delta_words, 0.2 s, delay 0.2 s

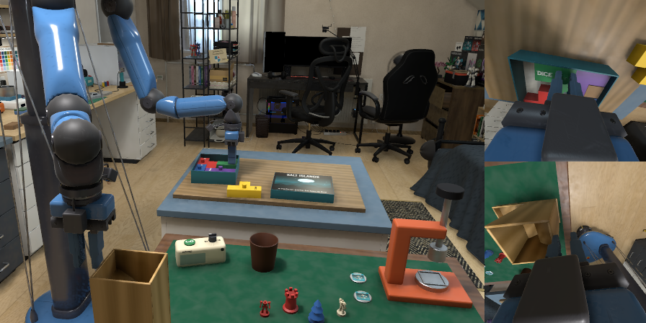R -272 412 634, -3 100 2, -100 -3 4, 22. L -30 512 1495, 0 100 0, -7 0 -100, 15. Base. Camera 592, 1 33 94, 100 -2 0

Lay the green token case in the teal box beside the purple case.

R right 5 down 3 near 2 tipaway 0 open 2 L right 2 down 11 near 3 tipaway 0 close 15
